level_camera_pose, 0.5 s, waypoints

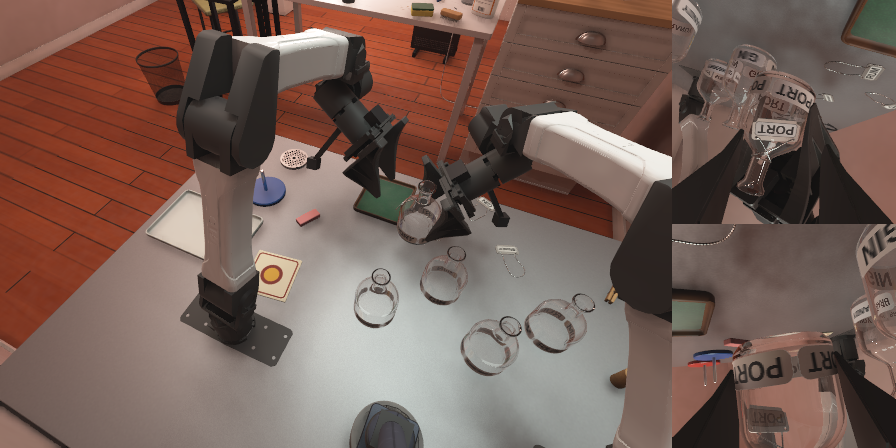R 171 519 411, -78 61 -10, 15 2 -99, 73. L 89 470 462, 67 56 -49, 52 13 84, 59. Camera 605, 0 79 61, 100 0 0
R543630353422561490515502401073 L522617366567556451552513584059

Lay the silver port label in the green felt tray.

R543630353422561490515502401066 L528620361563553444553523581057
